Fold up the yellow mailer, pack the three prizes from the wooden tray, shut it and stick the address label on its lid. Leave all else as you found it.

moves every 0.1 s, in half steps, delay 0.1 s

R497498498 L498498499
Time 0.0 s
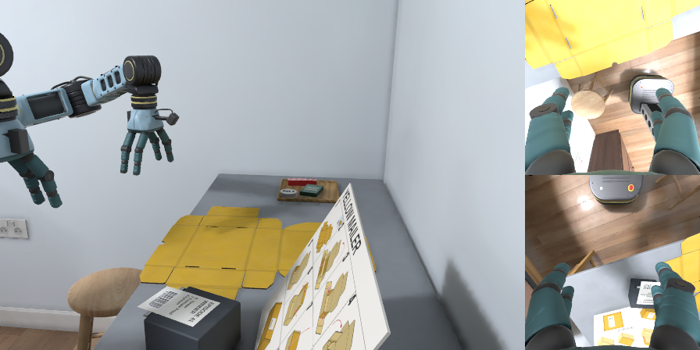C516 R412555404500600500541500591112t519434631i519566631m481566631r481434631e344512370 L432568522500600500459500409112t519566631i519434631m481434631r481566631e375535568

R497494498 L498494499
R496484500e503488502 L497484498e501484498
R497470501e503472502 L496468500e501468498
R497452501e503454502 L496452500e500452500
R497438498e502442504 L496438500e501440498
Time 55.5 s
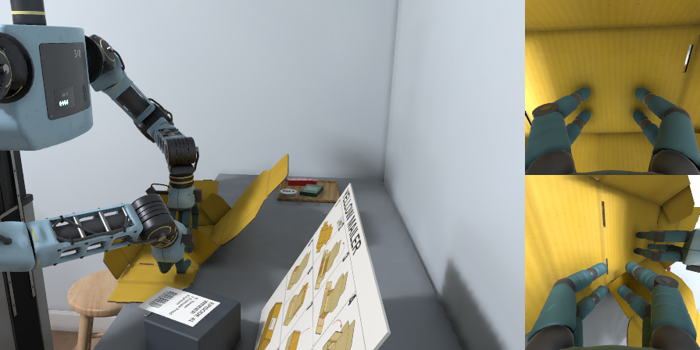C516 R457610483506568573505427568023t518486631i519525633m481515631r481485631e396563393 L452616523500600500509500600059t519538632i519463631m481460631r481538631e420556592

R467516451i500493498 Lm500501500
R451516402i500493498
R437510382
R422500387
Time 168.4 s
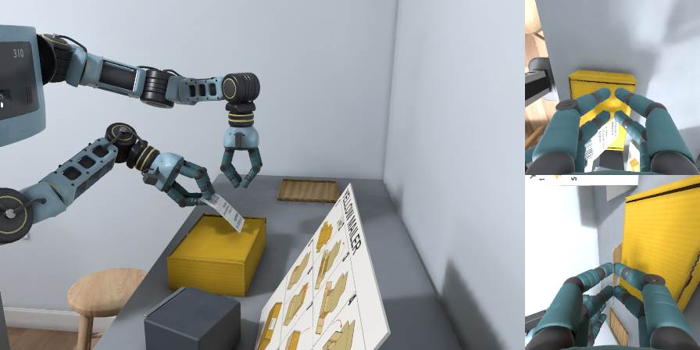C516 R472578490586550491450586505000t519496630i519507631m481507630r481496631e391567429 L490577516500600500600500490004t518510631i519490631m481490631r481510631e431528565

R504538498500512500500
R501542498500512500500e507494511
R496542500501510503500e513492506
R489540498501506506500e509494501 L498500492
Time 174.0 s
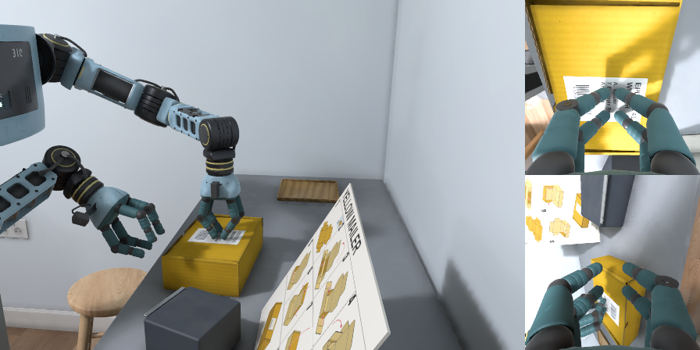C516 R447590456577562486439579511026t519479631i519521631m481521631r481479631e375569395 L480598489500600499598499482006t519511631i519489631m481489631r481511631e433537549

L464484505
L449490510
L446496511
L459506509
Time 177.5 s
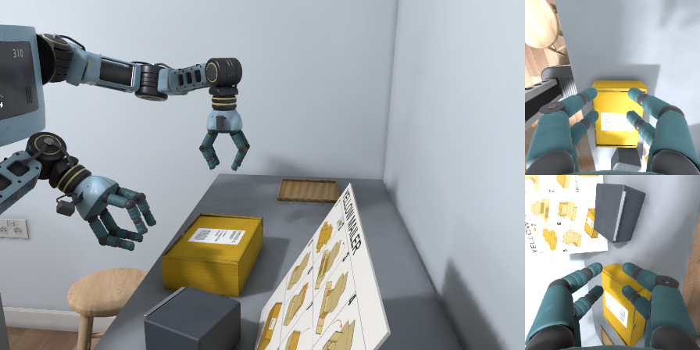C516 R445581447578562486439579511026t519479631i519521631m481521631r481479631e373565386 L479569527500600499598500482040t519528631i519472631m481472631r481528631e424525579

hold
hold
hold
hold
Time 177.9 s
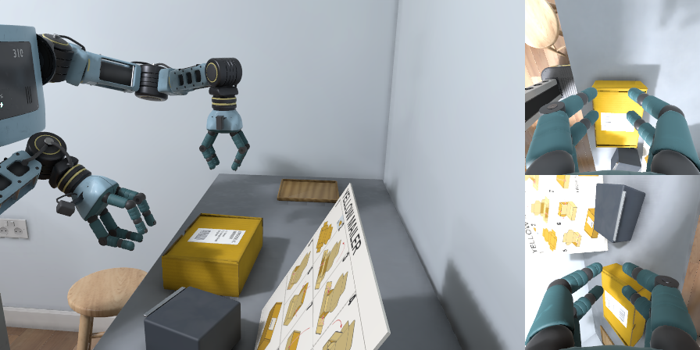C516 R445581447578562486439579511026t519479631i519521631m481521631r481479631e373565386 L479569527500600500598500482040t519528631i519472631m481472631r481528631e424525579

done
